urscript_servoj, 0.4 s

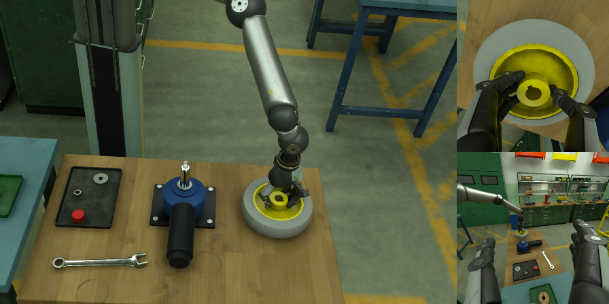R joints 49 48 -24 96 -64 42 139, 559 -122 552, 2 100 -7, 100 -1 8, 126, tips 0 -75 145, 23 74 147, 0 74 147, -23 74 147. L joints 69 62 -124 41 -44 28 -149, 416 711 59, -1 0 -100, 60 -80 -1, 47, tips 0 34 145, 23 -21 146, 0 -31 146, -23 -23 146. Torso joints 893. Camera 1364 672 1108, -72 -9 -69, -21 97 9
servoj([0.8484, 0.8392, -0.4188, 1.6699, -1.1212, 0.7381, 2.4214]) # right
rq_move(0) # right
set_thumb([0.000, -0.075, 0.145]) # right
set_index([0.023, 0.074, 0.147]) # right
set_middle([0.000, 0.074, 0.147]) # right
set_ring([-0.023, 0.074, 0.147]) # right
servoj([1.2094, 1.0807, -2.1573, 0.7141, -0.7711, 0.4957, -2.5939]) # left
rq_move(160) # left
set_thumb([0.000, 0.034, 0.145]) # left
set_index([0.023, -0.021, 0.146]) # left
set_middle([0.000, -0.031, 0.146]) # left
set_ring([-0.023, -0.023, 0.146]) # left
set_torso([0.893])

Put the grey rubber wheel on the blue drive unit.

servoj([0.8367, 0.8496, -0.4079, 1.6775, -1.1196, 0.7475, 2.4209]) # right
servoj([1.3218, 1.1662, -2.1552, 0.8490, -0.8492, 0.4110, -2.6224]) # left
rq_move(192) # left
set_thumb([0.000, 0.005, 0.135]) # left
set_index([0.023, -0.007, 0.142]) # left
set_middle([0.000, -0.014, 0.142]) # left
set_ring([-0.023, -0.006, 0.141]) # left
